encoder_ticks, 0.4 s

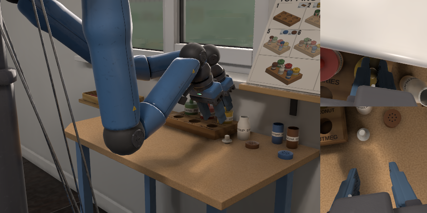R joints -7 0 126 -3 -98 4, 496 -178 120, 47 1 -88, 2 -100 0, 48. L joints -29 42 57 -14 -74 30, 703 -70 96, 48 0 -88, 0 -100 0, 14. Torso joints 620. Base. Camera -406 -889 447, 66 70 -25, 73 -69 -1
1972,2045,3484,2017,930,2097,48,1719,2528,2691,1890,1208,2391,14,620,0,0,2048

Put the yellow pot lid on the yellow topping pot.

1972,2046,3483,2017,930,2097,48,1719,2530,2688,1893,1204,2390,33,620,0,0,2048
